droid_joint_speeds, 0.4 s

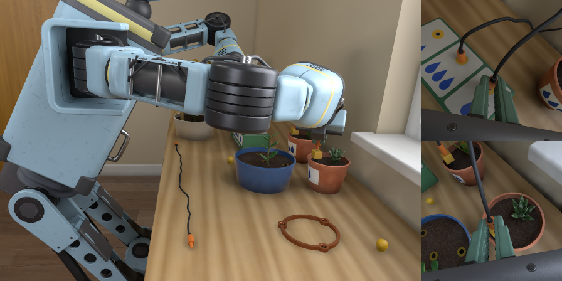R joints 116 49 -95 98 102 -40 -21, 599 -142 151, 33 63 -70, 89 -46 0, 9. L joints 136 20 -127 118 58 -89 140, 520 183 107, 57 44 -69, 61 -79 0, 9. Torso joints 389. Base. Camera 211 -944 418, 11 94 -32, 99 -11 3

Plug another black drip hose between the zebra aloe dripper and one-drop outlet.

[-0.05, 0.00, -0.01, -0.01, -0.01, 0.04, -0.03, 1.00, -0.14, 0.04, 0.08, -0.02, -0.10, -0.08, -0.03, 1.00, 0.002, 0.000, 0.000, 0.000]
